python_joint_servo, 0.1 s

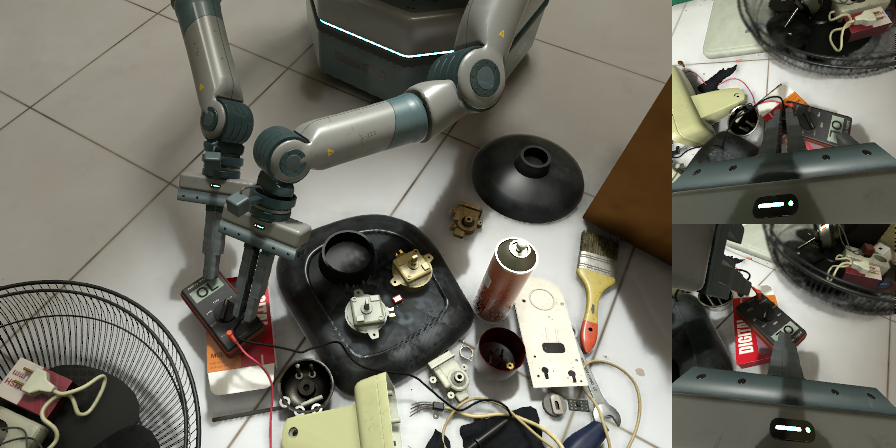R joints 74 1 -107 50 44 -29 -120, 872 83 92, 68 30 -67, 41 -91 0, 0. L joints 57 12 -45 56 18 -67 41, 905 197 129, 62 11 -78, 17 -98 0, 9. Torso joints 16. Camera 1138 536 915, -47 -33 -82, -57 82 0
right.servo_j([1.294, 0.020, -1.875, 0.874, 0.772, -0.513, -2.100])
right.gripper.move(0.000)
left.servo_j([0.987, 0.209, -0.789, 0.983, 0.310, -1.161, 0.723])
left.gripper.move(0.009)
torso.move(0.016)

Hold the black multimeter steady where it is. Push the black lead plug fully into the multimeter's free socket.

right.servo_j([1.291, 0.015, -1.880, 0.864, 0.789, -0.511, -2.113])
left.servo_j([0.981, 0.200, -0.791, 0.959, 0.303, -1.136, 0.724])
left.gripper.move(0.000)
